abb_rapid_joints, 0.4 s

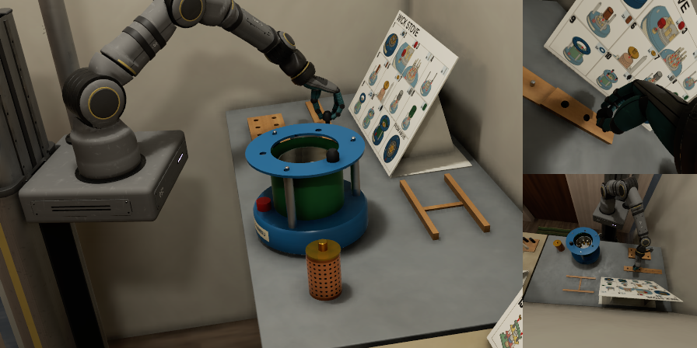R joints -42 51 7 79 -57 34 85, 495 377 69, 0 0 -100, 100 9 0, 17, tips 13 23 104, 20 51 106, 5 53 105. Torso joints 566. Base. Camera 616 -1187 734, -17 87 -46, 98 14 -10
MoveAbsJ [-42.4,50.6,6.6,78.9,-57.3,34.0,84.6], vmax, fine, tool0;
g_MoveTo 16.7;
Set_thumb [12.6,22.8,104.2];
Set_index [20.3,51.2,105.6];
Set_middle [4.9,53.0,104.9];
Set_torso [566.4];
Set_base [0.0,0.0,0.0];

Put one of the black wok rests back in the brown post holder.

MoveAbsJ [-43.1,52.8,6.4,76.9,-57.6,33.9,84.7], vmax, fine, tool0;
g_MoveTo 2.2;
Set_thumb [13.8,36.5,100.4];
Set_index [18.9,43.6,103.2];
Set_middle [4.7,47.0,102.3];
Set_base [-0.2,0.1,0.0];
